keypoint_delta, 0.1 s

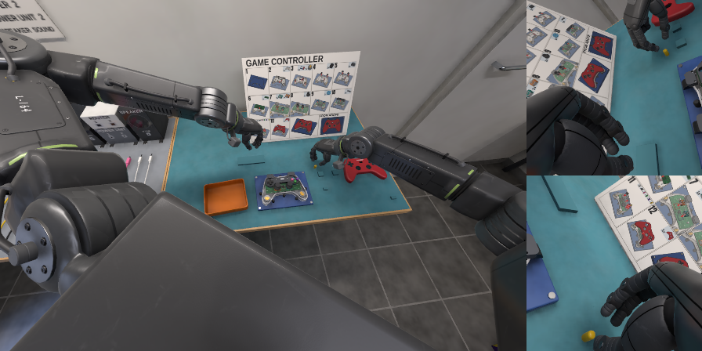R 200 521 378, 0 100 0, -60 0 80, 17, tips 12 25 104, 20 54 105, 6 54 106, -8 33 56, -18 33 50. L -34 437 377, -2 100 -1, -81 -2 -59, 8, tips 13 -29 104, 20 -50 105, 5 -49 105, -8 -34 56, -18 -33 50. Base. Head 29 59. Camera 567, 0 86 52, 100 0 0

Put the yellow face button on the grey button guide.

R501500500502500497496500504t500500500i500500500m500500500r500500500l500500500 L464498521500500511507499496t500500500m500500500r500500500l500500500 B500500500
